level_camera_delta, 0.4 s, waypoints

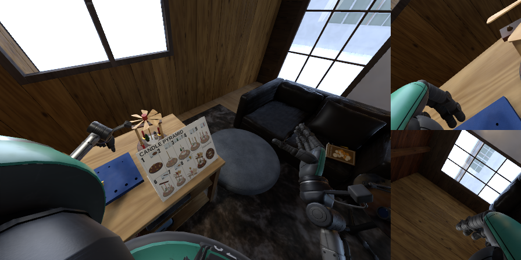R 303 300 295, -46 -16 87, 89 -10 45, 96, tips 15 -12 123, 21 106 124, 4 106 125, -13 107 122, -28 104 102. L -431 527 425, -9 99 -5, 68 2 -74, 19, tips 15 -30 124, 23 -64 125, 6 -64 125, -10 -40 66, -21 -39 60. Base. Head 22 43. Camera 736, 0 69 73, 100 0 0

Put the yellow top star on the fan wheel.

R500501500 L435610391479506521502t500501500i500499500m500499500r500500500l501500499 B500500500
